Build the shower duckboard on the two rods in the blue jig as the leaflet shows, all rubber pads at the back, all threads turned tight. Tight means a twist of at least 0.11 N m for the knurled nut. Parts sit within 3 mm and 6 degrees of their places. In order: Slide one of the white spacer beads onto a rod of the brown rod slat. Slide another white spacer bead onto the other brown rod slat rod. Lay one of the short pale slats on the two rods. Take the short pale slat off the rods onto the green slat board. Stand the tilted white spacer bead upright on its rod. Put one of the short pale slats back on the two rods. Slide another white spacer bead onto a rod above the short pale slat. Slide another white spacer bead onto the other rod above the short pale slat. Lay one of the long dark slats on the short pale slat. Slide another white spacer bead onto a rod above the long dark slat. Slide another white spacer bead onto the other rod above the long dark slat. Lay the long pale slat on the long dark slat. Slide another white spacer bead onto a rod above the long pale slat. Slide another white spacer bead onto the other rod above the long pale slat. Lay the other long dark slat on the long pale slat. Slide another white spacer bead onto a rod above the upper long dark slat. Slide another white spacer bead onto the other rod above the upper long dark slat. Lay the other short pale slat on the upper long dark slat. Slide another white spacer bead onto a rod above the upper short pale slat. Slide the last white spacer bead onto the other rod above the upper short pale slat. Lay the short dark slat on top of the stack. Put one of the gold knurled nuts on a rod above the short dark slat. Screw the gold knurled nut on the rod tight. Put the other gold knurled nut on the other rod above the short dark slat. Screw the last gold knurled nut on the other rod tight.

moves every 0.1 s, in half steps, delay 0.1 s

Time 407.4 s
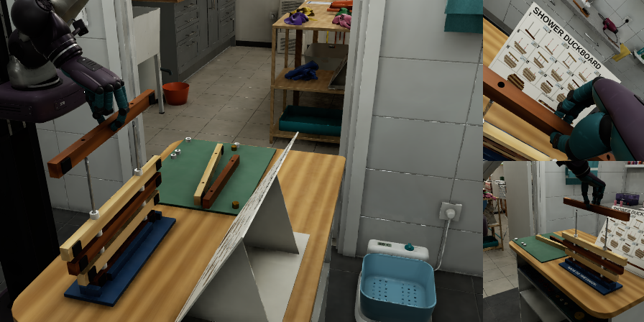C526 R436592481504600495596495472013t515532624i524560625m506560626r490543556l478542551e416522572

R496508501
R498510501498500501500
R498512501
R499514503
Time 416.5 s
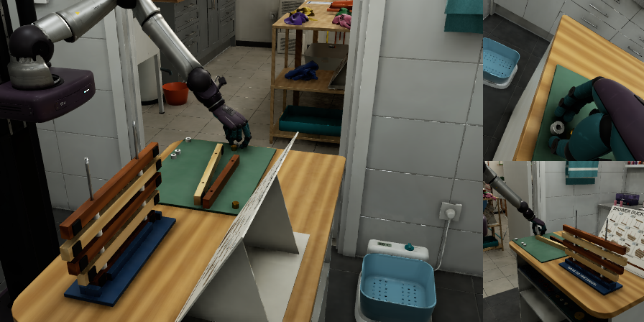C526 R498667625505599510589500455026t515526625i524568625m506568625r490540566l479539559e413553656

Rt500506500i500495500m500496500
hold
Ri500495500m500495500
Rt500505500i500495500m500495500
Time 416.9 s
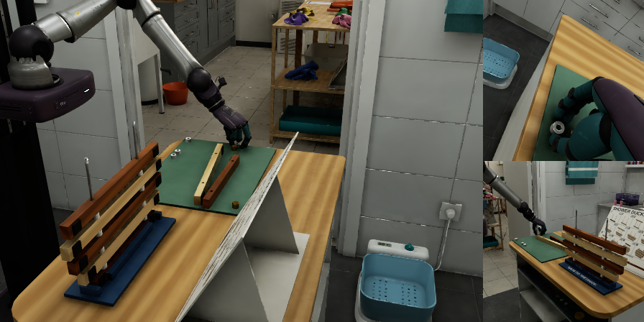C526 R498667625505599510589500455018t515531625i524563625m506565625r490540566l479539559e413553656

Rt500505500i500495500m500495500
Rt500505500i500494500m500495500
Rt500500499i500499500m500494500
Rt501502499i500498499m500497500
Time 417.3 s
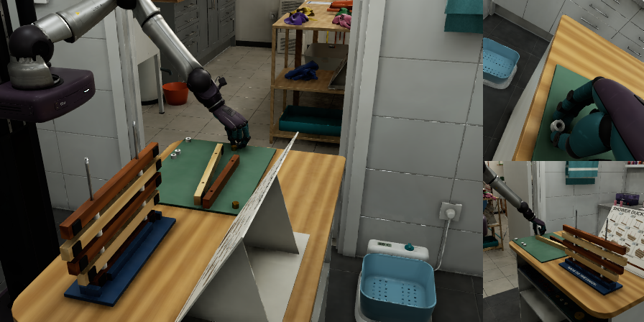C526 R498667625505599510589500455012t514534625i524560626m507561626r490540566l479539559e413553656

Rt501508498i499495498m500498499r500500499
Rt502514496i499492497m499496497r500500497l500500498
Rt502517495i498491497m499494497l501500497
Rr500500497
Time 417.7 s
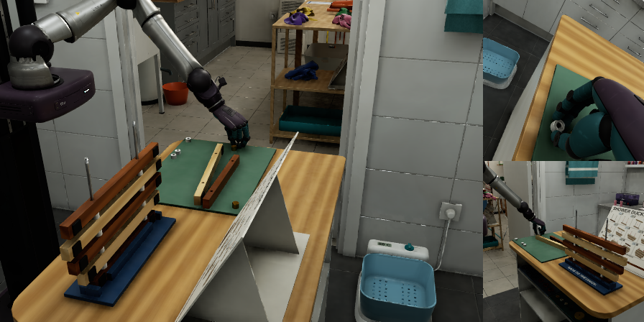C526 R498667625505599510589500455009t514535624i524560626m506560625r490540564l479539558e413553656

Ri498491497r500500497l501501497
Ri498490497
Rt503510497i498492498m500497499r500500497l500500498
Rr500501497l500500498
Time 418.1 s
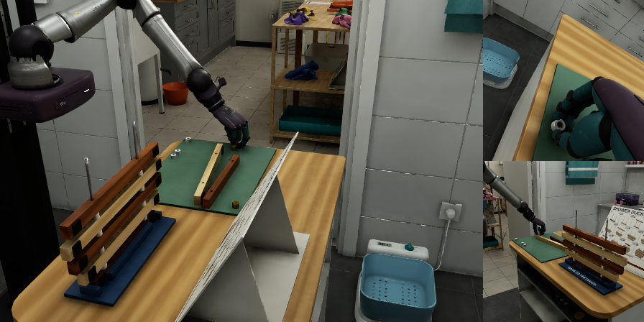C526 R498667625505599510589500455008t514536624i524560626m506559625r490540561l479539555e413553656

R497496499l500500498
R497486499r500501497l500501498
R497472497e491480499
R496446495e476476511
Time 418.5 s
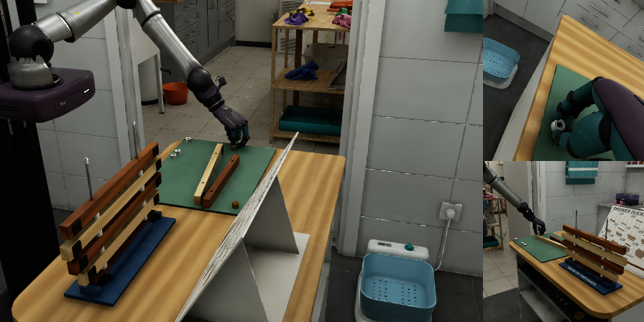C526 R498665625505599510589500455009t514536624i524560626m506560625r490541557l478540552e412551656

R495424491r500501499l500501499e465468515
R490412474500502500500e470450499
R482416447500504500500e481438477
R474428418502506499500t503511497i498491497r499501499l500501499e496428455
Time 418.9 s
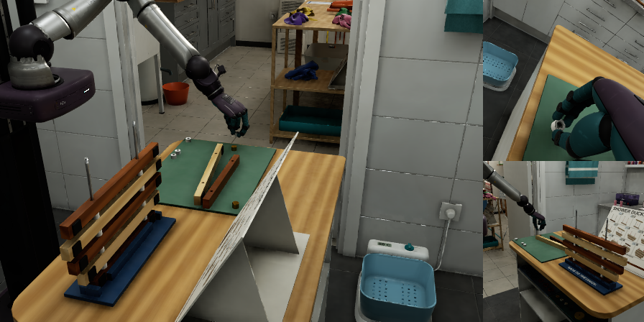C526 R497652622505599510589500455009t514536624i524560626m506560625r490542557l478541551e407543655

R468440397502508499500e506430442
R464446385502508499500m500496498e508440442
R463448384502508499500t503512496e506452449
R463448384504508499500i499490497e505458449
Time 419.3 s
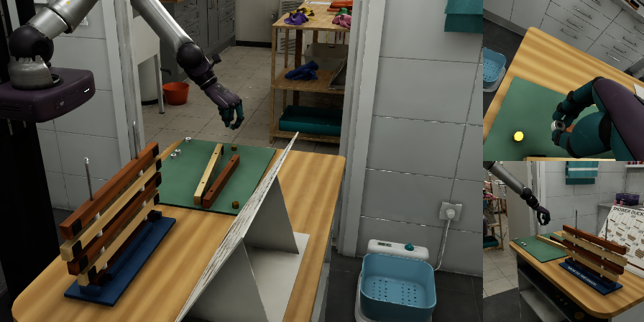C526 R491640601506599511587500450009t514536624i524560626m506559625r489543556l478542551e408531645

R463448384504508499500e506456442
R462448382502508499500e506458440
R462448382502508499500t503512496e504462443
R463448384501508497500
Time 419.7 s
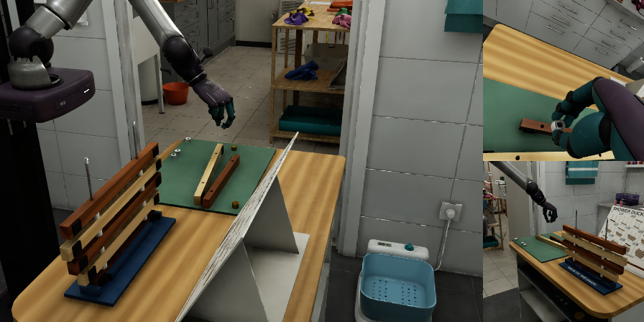C526 R485631580508599512584500446008t514536624i525559626m506559625r489543556l478542551e409523635

R461450384501508497500t504513496i497490496
R463450384502508499500m500496498
R463448384504510499500e507480444
R463448384504510499500t504514495e508484446
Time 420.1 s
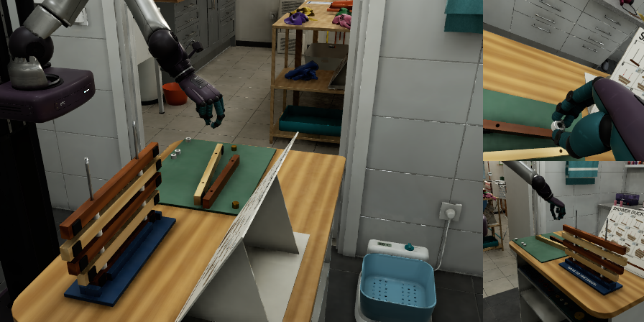C526 R479622559509599513581500441008t514536624i524559626m506559624r489543556l478542551e410518624

R463448384501508497500e510486445
R463448384501508497500e511488443
R463448384501508497500e512492440
R461448384502508499500e514496439
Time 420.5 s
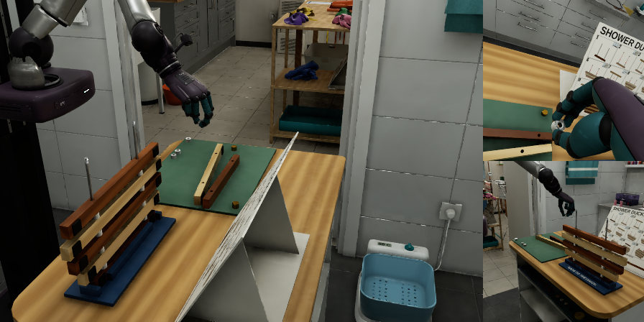C526 R472612538512598514578500437008t514537624i524559626m506559624r489543556l478542551e412516614

R459450385502508499500e513500438
R456452386503508497500e514502433
R451456386503510497500
R445458386501510497500
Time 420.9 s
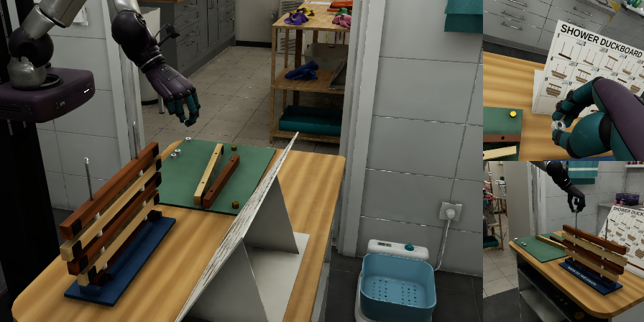C526 R466605520513598515575500434008t514537624i524559626m506559624r489543556l478542551e414516602

R441464387501510497500e508506424
R434468390501508497500e506508423
R430472392501508497500e504512419
R425474396501508497500e500512419
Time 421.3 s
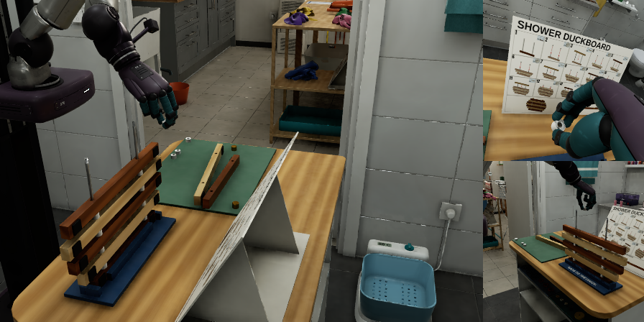C526 R456598499515598515571500430008t514537624i524559626m506559624r489543556l478542551e415517588

R423474396501508497500e495514417
R421476397501508497500e491516414
R421476397501508497500e488518411
R422476399501510497500e484522410
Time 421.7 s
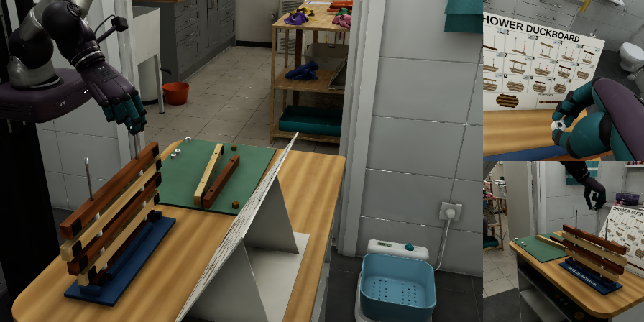C526 R440593477517597515567500426008t514537624i524559626m506559624r489543556l478542551e414520572

R422478399501510497500e479524410
R427488408501508497500e476528413
R436498419501506497500t505513496i497489496e477528421
R456510446
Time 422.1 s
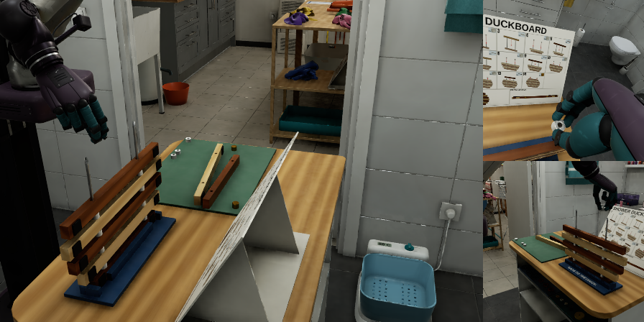C526 R429591462519597516564500423008t514537624i524559626m506559624r489543556l478542551e410524557

R474516471500504500500
R490514491
hold
R499502503
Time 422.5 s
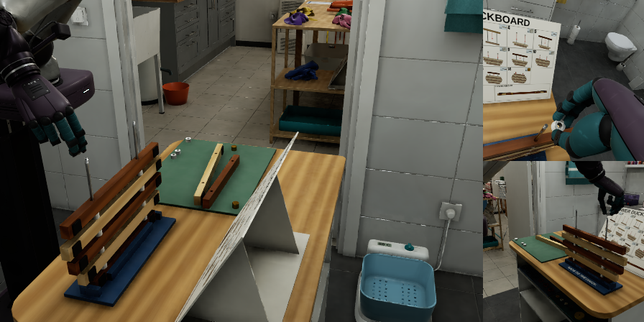C526 R425594456520597516562500422008t515536624i523559626m506559624r489543556l478542551e409527552

R499500503
hold
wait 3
R498498505
R498498507
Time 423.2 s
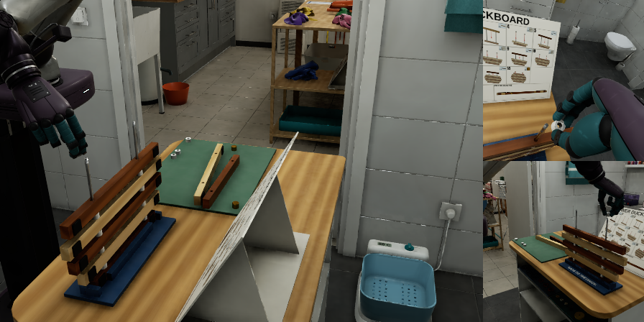C526 R425594456520597516562500421008t515536624i523559626m506559624r489543556l478542551e409526553

hold
hold
hold
R509500507
R518502513498500501500
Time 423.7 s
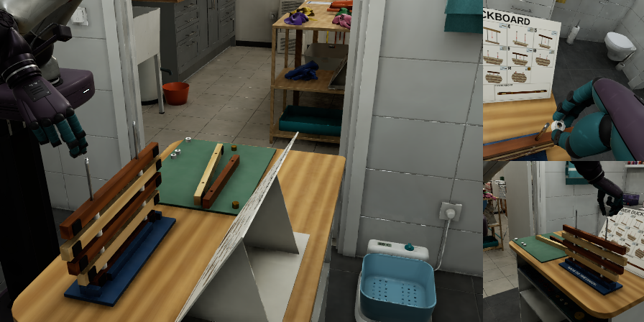C526 R425594457520597516562500421008t515536624i523559626m506559624r489543556l478542551e409526553

R518504513
R510506509t503514496i498488496m500497500
R503510503
R501514502
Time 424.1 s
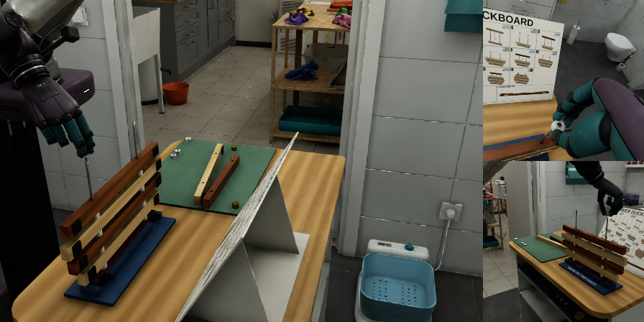C526 R428595458519597515562500421008t514536624i524559626m506559625r489543556l478542551e410526555

R499520503
R497528503
R499550503e511520489
R499570503e515530484
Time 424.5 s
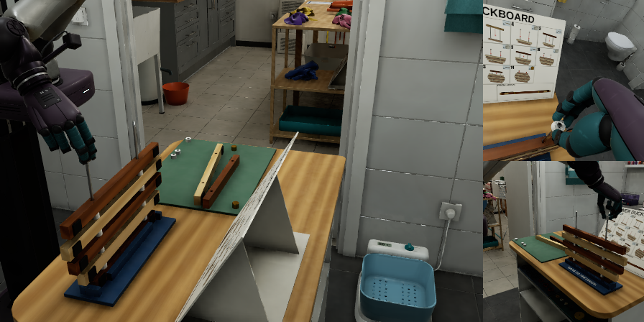C526 R428599458519597515562500421008t514536625i524559626m506559625r489543556l478542551e411528554

R499584503
R499584503t504512496i498489496m500497498
R499566503
R497544503
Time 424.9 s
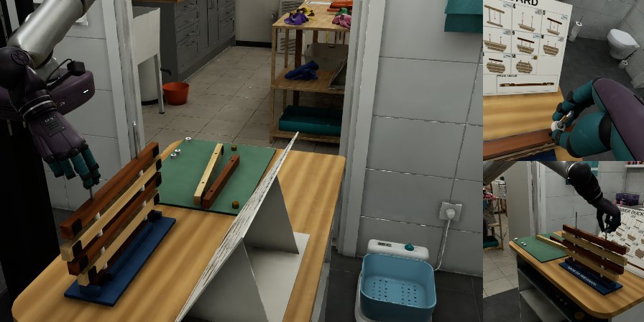C526 R428614458519597515562500421008t514536625i524559626m506559625r489543556l478542551e413533550

R497522503t504513496
hold
hold
hold
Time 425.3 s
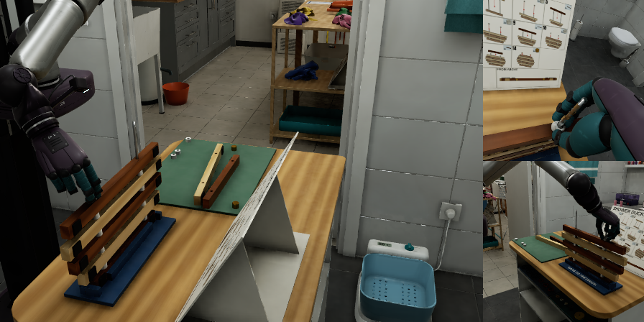C526 R428618458519597515562500421008t514536624i524559626m506560625r489543556l478542551e413534549

Rt502507498i499494498m500498499
Rt500499500i500499500m500499500
Rt500498500i500502500m500502500
Rt500496500i500504500m500505500
Rt501491499i500509499m500511500r500499502l500499501
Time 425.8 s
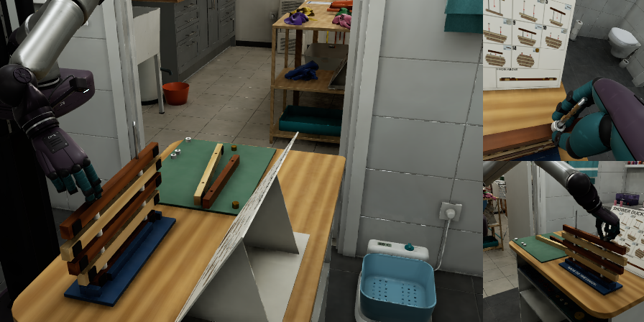C526 R428619458519597515562500421013t513533625i524561626m506561624r489543556l478542551e413534549

Ri500509499m500511501r501497503l501497503
Rt501494500i499505500m500510501r500498506l500499504
Ri499501500m501507501r500499504l501499503
R495496498r500500503l501500506
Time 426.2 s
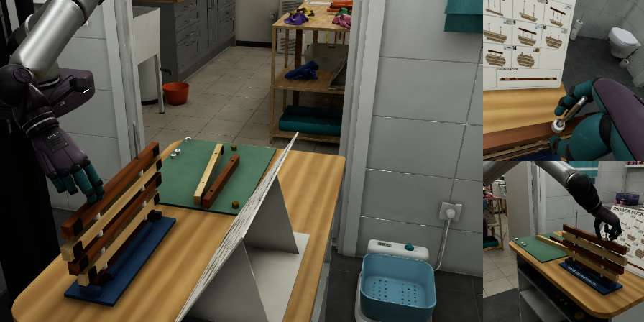C526 R428618458519597515562500421030t514525624i524569626m506572625r490540561l478540554e413534549

R488490492t501501500i500499500r500500502
R474476486m500500501r500500502
R458462486m500494500r500500502e486492490
R451454505498498501500m500493500r500500502
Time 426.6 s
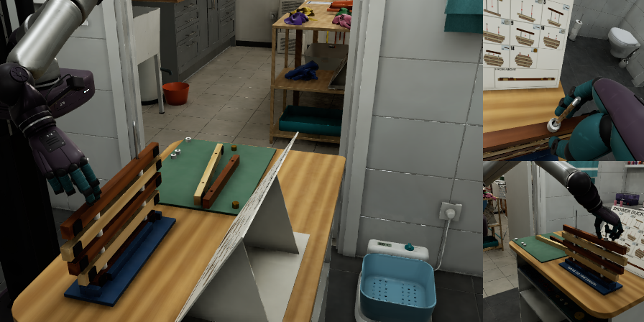C526 R424615456519597515562500421029t515526624i524568625m507573626r490540563l479540559e411533548

R456458538499498503500r500500502
R468468574r500500502
R479478604499498503500e501442578
R492492622e503442593
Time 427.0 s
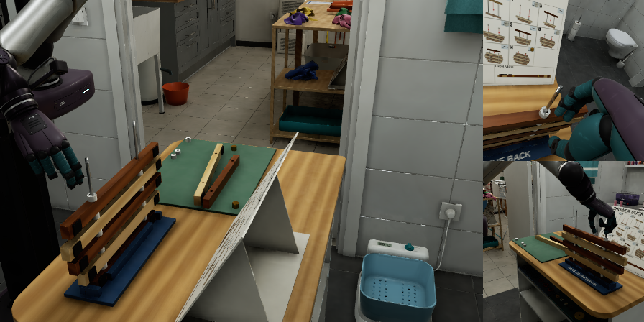C526 R418609464518597514562500422027t515526624i524568625m507568626r490540566l479540559e410525556

R503504629499498503500e502448597
R514516629499498503500e500454596
R521526626e496460591
R524532623499498503500e492466588
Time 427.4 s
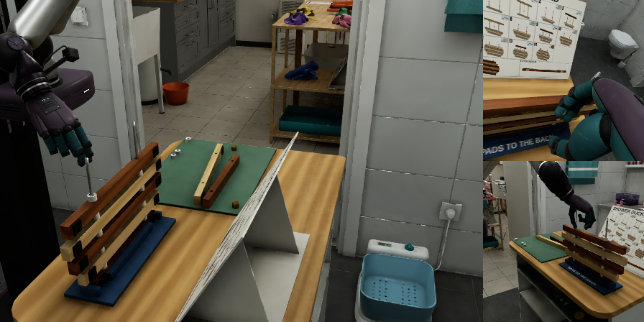C526 R419611487517598513563499422026t515526624i524568625m507568626r490540566l479540559e410516574

R528534622e489470585
R530534621499498503500e484472583
R530534621e481476582
R528534622499496503500e479480580
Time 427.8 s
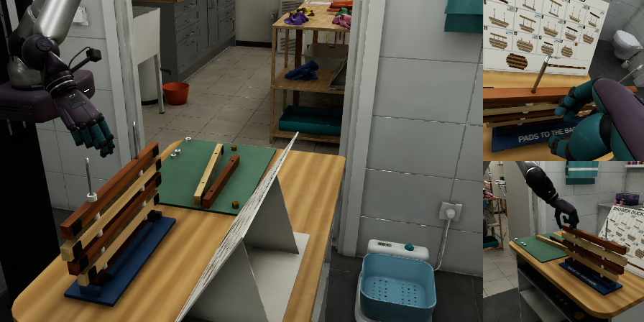C526 R425618511516598512564499423026t515526624i524568625m507568626r490540566l479540559e407510590

R528534622e478484579
R528534620499498503500e480488578
R528534620499498503500e482494579
R528534620e486502584
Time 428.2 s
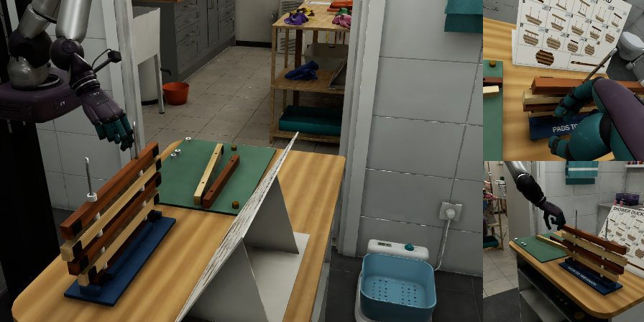C526 R430624534514598511565499424026t515526624i524568625m507568626r490540566l479540559e403508604

R529534619501498502500e489512591
R529534619499498503500e488520600
R529534619499498503500
R528534620
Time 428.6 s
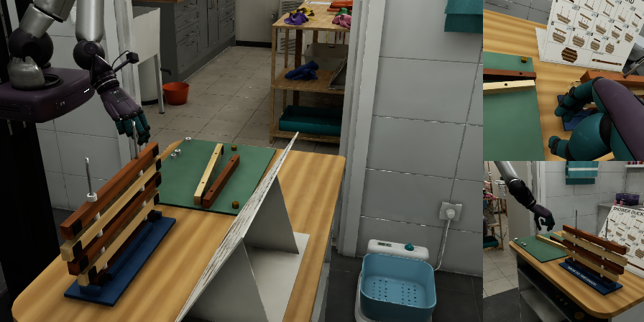C526 R435630553513599511566500425026t515526624i524568625m507568626r490540566l479540559e401511622

R528534620499498503500
R529534619e463546618
R529534619e454556622
R529534617498498501500e445560616
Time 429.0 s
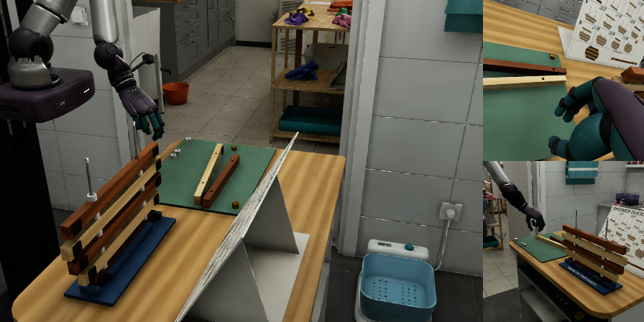C526 R442637578511599510566500425026t515526624i524568625m507568626r490540566l479540559e395519644

R529534617e438552598
R529534617499496503500e439540572
R529534617e448522545
R529532619
